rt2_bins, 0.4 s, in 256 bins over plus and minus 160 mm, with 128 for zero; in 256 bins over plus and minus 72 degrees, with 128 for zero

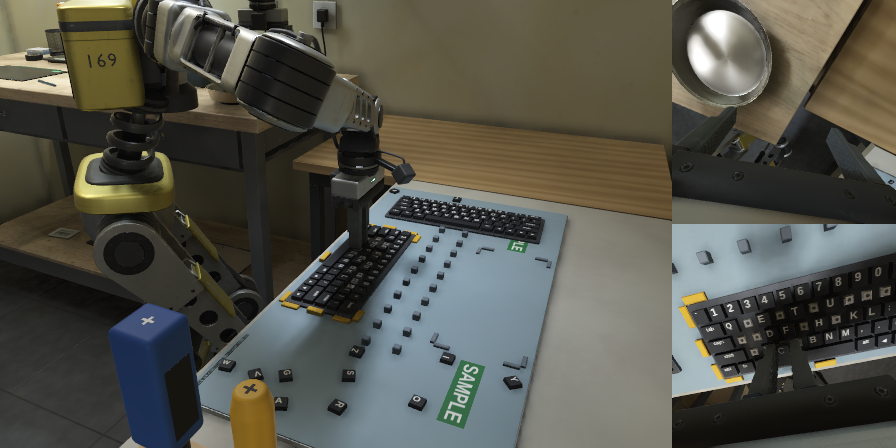R 296 -294 35, 0 0 -100, -69 -72 0, 16. L 279 316 236, 0 0 -100, 87 -50 0, 110. Base. Camera -3 -1070 452, 29 86 -43, 95 -32 0

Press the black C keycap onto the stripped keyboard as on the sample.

0 128 128 126 128 128 128 206 128 128 128 128 128 128 0 128 128 128
